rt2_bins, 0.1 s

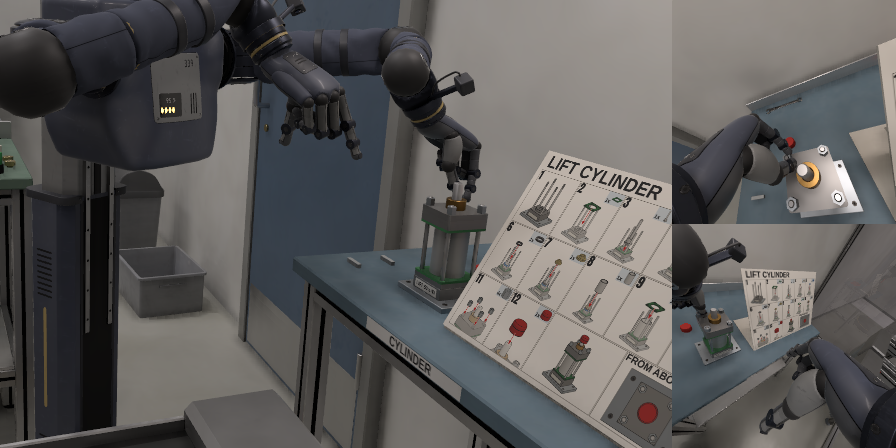R 469 -110 254, 1 26 -97, 100 -5 0, 72, tips 15 -12 123, 15 106 124, 6 44 74, -10 40 66, -21 39 60. L 595 150 166, 20 -7 -98, -35 -94 0, 0, tips 19 -36 124, 19 -55 125, 6 -45 63, -10 -43 56, -22 -41 51. Base. Camera 985 -1028 427, -45 86 -26, 87 48 9

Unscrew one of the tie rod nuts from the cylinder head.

0 128 128 128 128 128 128 65 128 128 128 128 128 128 128 128 128 128 128 128 128 128 128 128 129 130 128 128 97 251 128 129 128 129 127 128 128 128 128 128 128 128 128 128 128 128 128 128
